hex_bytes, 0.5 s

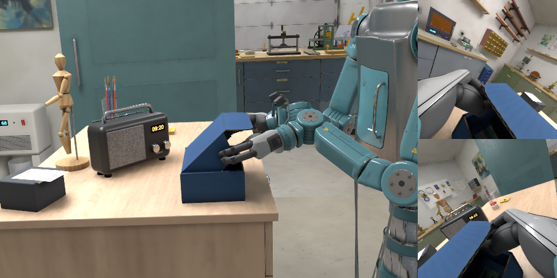R 28 319 1281, -91 32 -27, -29 0 96, 0, tips 16 38 124, 22 52 124, 4 51 124. L 27 318 1065, -90 33 28, 29 0 96, 0, tips 15 -39 124, 20 -52 125, 4 -52 125. Base. Camera 439, -1 25 97, 100 4 0

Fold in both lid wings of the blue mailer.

7A58237FF7E380880FFF18008008008008008008008008007A47D77FB83E80C7F2FFF7F27FD8018008008007FC7ED804800800800
